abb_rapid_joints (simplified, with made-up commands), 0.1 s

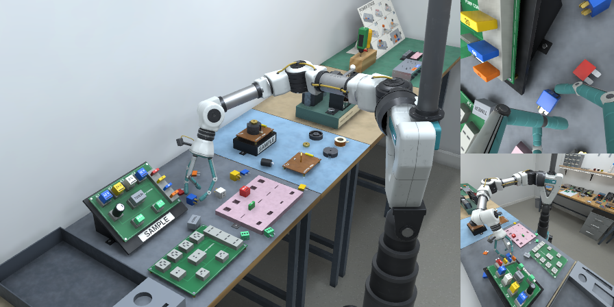R joints 85 48 -95 75 -76 55 -39, 684 -168 41, 23 38 -89, -45 -77 -45, 65, tips 0 41 169, 32 19 199, -32 19 199. Torso joints 323. Base. Camera 366 1319 1118, 10 -85 -52, -99 -11 -2
MoveAbsJ [84.8,47.6,-95.4,74.5,-76.4,55.2,-38.8], v10, fine, tool0;
g_MoveTo 64.5;
Set_thumb [0.0,40.9,169.3];
Set_index [32.4,18.9,199.3];
Set_middle [-32.4,18.9,199.3];
Set_torso [323.5];
Set_base [0.0,0.0,0.0];

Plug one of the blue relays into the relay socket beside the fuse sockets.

MoveAbsJ [83.4,47.2,-95.5,73.9,-76.7,54.0,-39.3], v100, fine, tool0;
g_MoveTo 65.0;
Set_thumb [0.0,41.1,169.2];
Set_index [32.7,19.3,199.4];
Set_middle [-32.7,19.3,199.4];
Set_base [0.0,0.1,0.0];
